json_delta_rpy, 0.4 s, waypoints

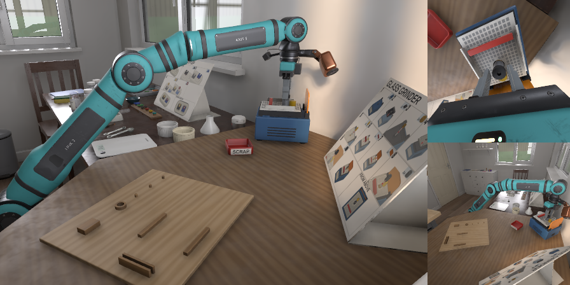R 894 453 162, 0 0 -100, 12 99 0, 36. Base. Camera 884 -707 414, -21 91 -36, 98 22 0

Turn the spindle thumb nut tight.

{"arm": {"position": {"x": 0.5, "y": 0.6, "z": -0.1}, "rotation": {"roll": 0.1, "pitch": -0.2, "yaw": 0.9}, "grip": 0.00}, "base": {"forward": 0.1, "left": -0.1, "turn_left": 0.0}}
